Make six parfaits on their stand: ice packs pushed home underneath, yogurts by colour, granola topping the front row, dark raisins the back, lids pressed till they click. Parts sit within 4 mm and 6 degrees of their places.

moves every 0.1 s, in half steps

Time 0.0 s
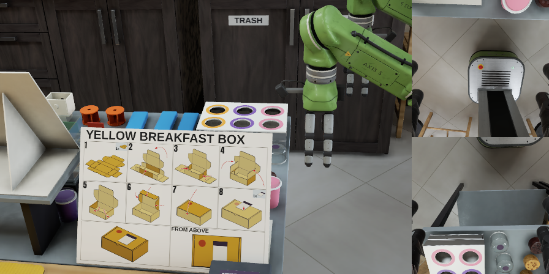C530 R592650580500600500483500402126t518426647i518574647m482574647r482426647e663615568 L552650502500600500517500599126t518574647i518426647m482426647r482574647e620615478

R502498500 L502498500
B500499501
R502500498 B499496503
B499492506
B498489509
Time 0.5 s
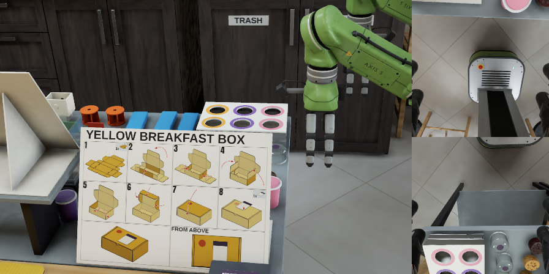C530 R592650581500600500484500401126t518426647i518574647m482574647r482426647e663615569 L553650502500600500516500599126t518574647i518426647m482426647r482574647e621615479

L504498502 B497485512
B497481516
B497477519
B496474521
B495470524
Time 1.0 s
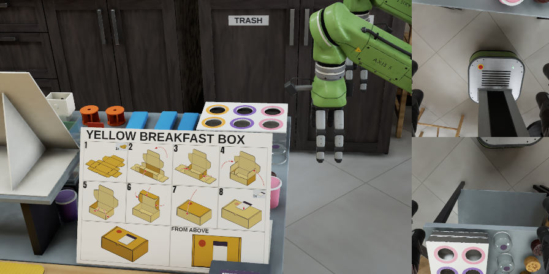C530 R591650587500600500491500400126t518426647i518574647m482574647r482426647e663615579 L558650506500600500509500600126t518574647i518426647m482426647r482574647e627615487

B495467527
B494463530
B494460532
B494457534
B493454537
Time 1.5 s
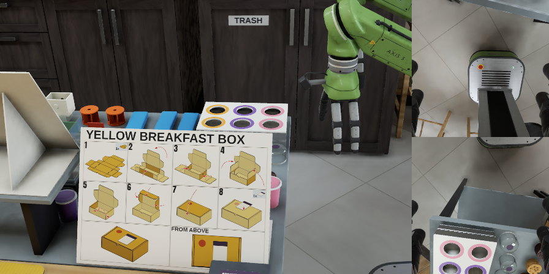C530 R590650598500600500503500400126t518426647i518574647m482574647r482426647e662615599 L566650514500600500497500600126t518574647i518426647m482426647r482574647e636615503

B493451540
B493449542
B493447543
B492444545
B492441547
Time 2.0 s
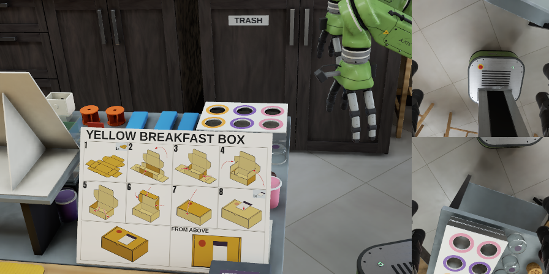C530 R585650613500600500519500402126t518426647i518574647m482574647r482426647e656615624 L576650526500600500481500598126t518574647i518426647m482426647r482574647e647615526

B492439549
B492438551
B491436552
B491434553
B491433554
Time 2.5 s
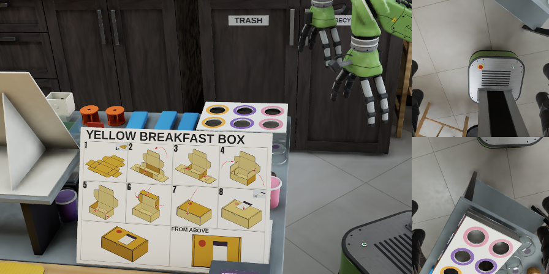C530 R577650630500600500538500407126t518426647i518574647m482574647r482426647e644615654 L585650543500600500462500592126t518574647i518426647m482426647r482574647e654615555

B492433555
B491432555
B491430556
B491430556
B491430556
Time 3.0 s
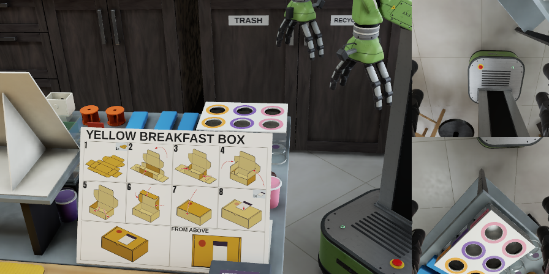C530 R564650645500600500557500418126t518426647i518574647m482574647r482426647e625615684 L590650562500600500443500582126t518574647i518426647m482426647r482574647e655615589

B491431556
B492431556
B492431556
B491431556
B491432555
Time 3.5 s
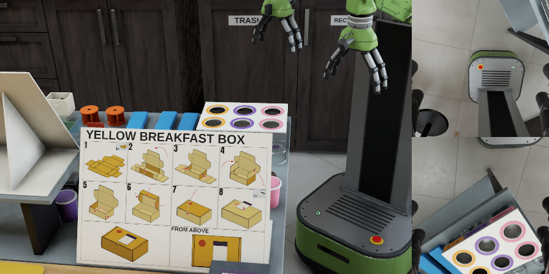C530 R550650657500600500571500430126t518426647i518574647m482574647r482426647e600615708 L592650580500600500429500570126t518574647i518426647m482426647r482574647e650615622

B491434553
B491435552
B492436552
B492438551
B492440548
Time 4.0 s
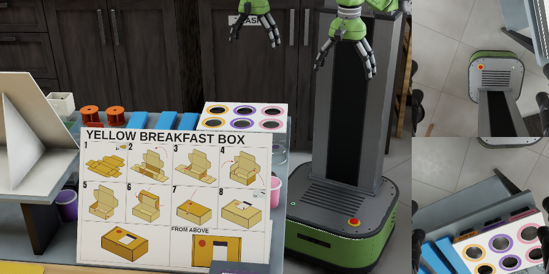C530 R532650666500600500585500447126t518426647i518574647m482574647r482426647e572615726 L589650600500600500415500553126t518574647i518426647m482426647r482574647e638615651

B492442546
B492444545
B493446544
B493449542
B493452539
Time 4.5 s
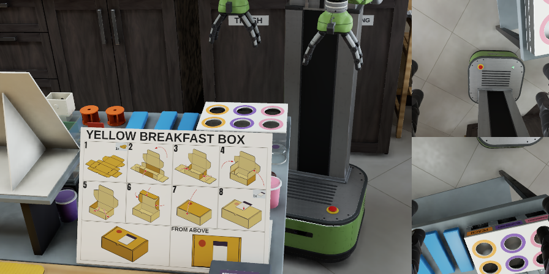C530 R516650671500600500592500462126t518426647i518574647m482574647r482426647e546615736 L584650615500600500407500538126t518574647i518426647m482426647r482574647e623615674

B493455536
B494458534
B494461532
B495464529
B495467526
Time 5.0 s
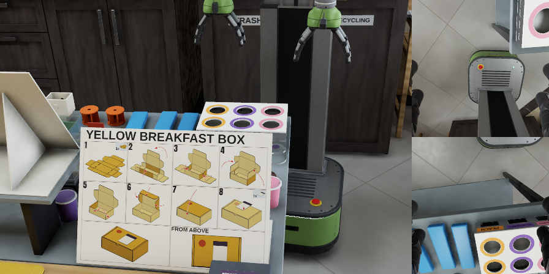C530 R505650672500600500596500473126t518426647i518574647m482574647r482426647e526615741 L579650625500600500404500526126t518574647i518426647m482426647r482574647e610615689

B496471523
L502500500 B496475521
B496479518
R504498500 B497482515
B498485512
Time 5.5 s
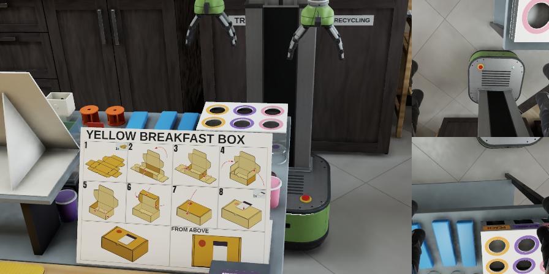C530 R499650672500600500598500480126t518426647i518574647m482574647r482426647e513615743 L575650630500600500402500520126t518574647i518426647m482426647r482574647e602615697

B498489509
B498493505
hold
hold
hold
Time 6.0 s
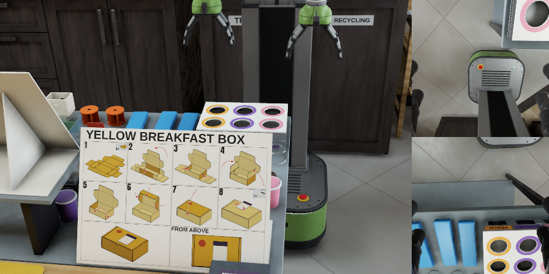C530 R497650673500600500598500481126t518426647i518574647m482574647r482426647e510615743 L574650632500600500402500518126t518574647i518426647m482426647r482574647e599615699

hold
hold
hold
R508506479t500502500i500499500m500499500r500501500 L504522516
R515512451t500507500i500493500m500493500r500507500 L513548533
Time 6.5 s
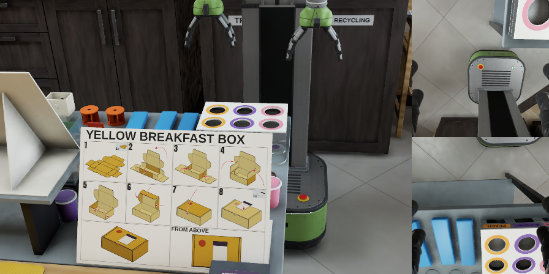C530 R498651669500600500598500481126t518428647i518573647m482573647r482427647e510616741 L575654634500600500402500518126t518574647i518426647m482426647r482574647e600616700

R509516429t500512500i500488500m500488500r500512500 L520572544
R494518419t500511500i500489500m500489500r500511500 L523586550
R471520421498498500500t500508499i500490499m500490499r500510499 L525594555
R453522429t500505500i500489500m500489500r500511500 L525594557
R437524442t500505500i500489500m500489500r500511500e479506442 L523592558e528538569
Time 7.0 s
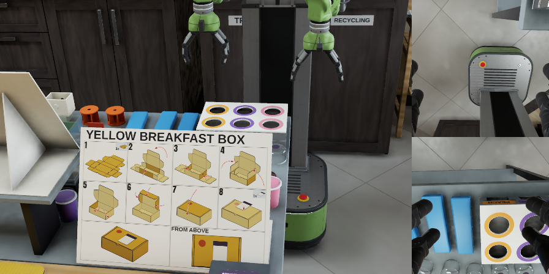C530 R492657649501600501598500482096t518443647i518554647m482554647r482446647e506620721 L581678648500600500402500518126t518574647i518426647m482426647r482574647e606633716

R428526453t500506500i500488500m500488500r500512500e476498454 L523590558e516512540
R423532461t500507500i500489500m500489500r500511500 L523590558
R423536467t500508500i500489500m500489500r500511500 L523592558
R422542472t500509500i500495500m500495500r500505500 L523592556
R426548477498498502500t500509500i500495500m500495500r500505500 L525592557
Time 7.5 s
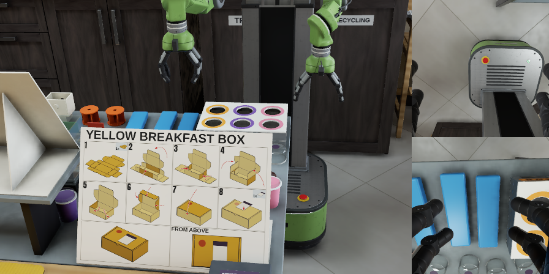C530 R474666639501600501598499482071t518453647i518540647m482540647r482460647e499621709 L586700662500600501402500518126t518574647i518426647m482426647r482574647e612637734

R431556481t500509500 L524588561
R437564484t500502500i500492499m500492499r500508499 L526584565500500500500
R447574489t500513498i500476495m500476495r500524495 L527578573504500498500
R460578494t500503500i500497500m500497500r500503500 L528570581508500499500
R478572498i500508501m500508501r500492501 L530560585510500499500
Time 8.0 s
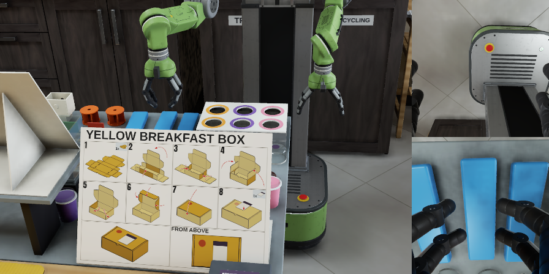C530 R459684634501600501599499483041t518467646i518524645m482524645r482476645e493627702 L593723680501600504402500518126t518574647i518426647m482426647r482574647e617637747

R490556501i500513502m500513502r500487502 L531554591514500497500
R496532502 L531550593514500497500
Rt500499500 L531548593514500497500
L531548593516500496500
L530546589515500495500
